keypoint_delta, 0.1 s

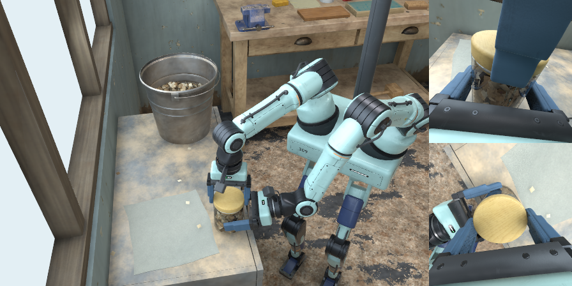R 17 831 744, -1 100 0, -100 -1 10, 88. L 15 894 742, -98 21 3, 3 -2 100, 90. Camera 1748, -2 64 77, 100 3 0

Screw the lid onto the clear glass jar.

R500502500492499501512501500 L499501500499500488501500507
